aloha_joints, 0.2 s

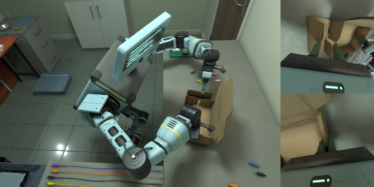R joints 139 41 -94 106 -94 85 64, 568 -181 54, 27 0 -96, 3 -100 1, 8. L joints 128 42 -78 96 -69 76 54, 559 112 95, 1 -54 -84, -1 -84 54, 41. Torso joints 249. Base. Camera 503 -645 927, -28 59 -76, 94 33 -9
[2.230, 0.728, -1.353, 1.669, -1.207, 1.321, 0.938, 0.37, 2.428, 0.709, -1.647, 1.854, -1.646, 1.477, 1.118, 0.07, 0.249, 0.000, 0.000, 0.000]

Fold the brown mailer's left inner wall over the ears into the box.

[2.186, 0.734, -1.368, 1.706, -1.249, 1.253, 0.960, 0.38, 2.426, 0.712, -1.639, 1.843, -1.621, 1.480, 1.107, 0.00, 0.249, 0.000, 0.000, 0.000]
